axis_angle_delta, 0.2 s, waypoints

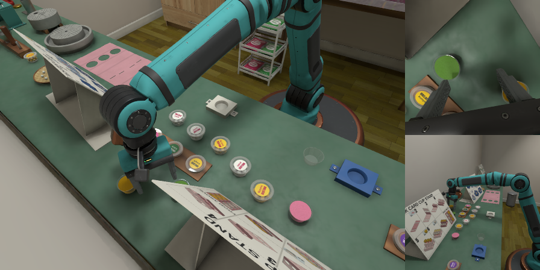R 763 436 65, -2 11 -99, 98 21 0, 80. Camera 682 761 585, -10 -65 -76, -97 22 -6

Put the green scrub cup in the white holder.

position: -3.6 0.5 -0.2; rotation: 0.25 0.04 -0.97 10.8
